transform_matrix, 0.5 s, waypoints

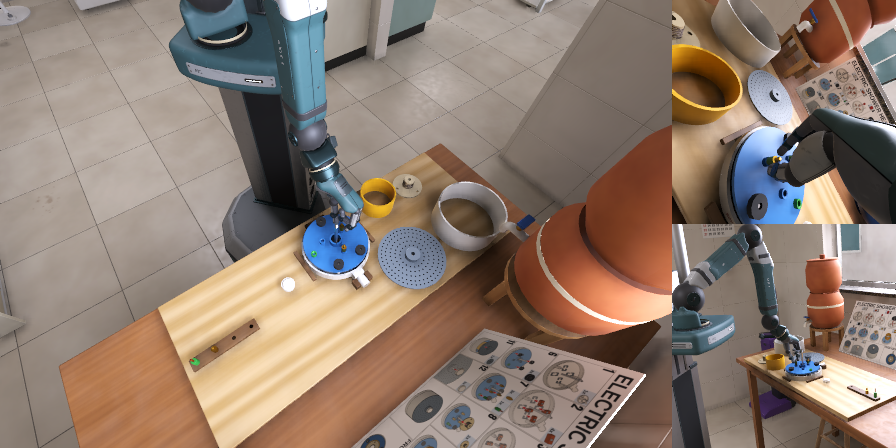R 336 352 89, 18 -8 -98, 40 92 0, 8, tips 15 31 125, 15 63 126, 7 45 72. Base. Camera 732 419 748, -51 -10 -86, -23 97 2
matrix: -0.897 0.402 0.182 0.336 0.394 0.915 -0.082 0.352 -0.199 -0.002 -0.980 0.089; gripper: 0.008; thumb: 0.015 0.031 0.125; index: 0.015 0.063 0.126; middle: 0.007 0.045 0.072
base: 0.000 0.000 0.000

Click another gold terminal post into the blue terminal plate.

matrix: -0.897 0.403 0.183 0.337 0.395 0.915 -0.080 0.352 -0.200 0.001 -0.980 0.089; gripper: 0.000; thumb: 0.015 0.039 0.125; index: 0.017 0.052 0.126; middle: 0.007 0.044 0.075
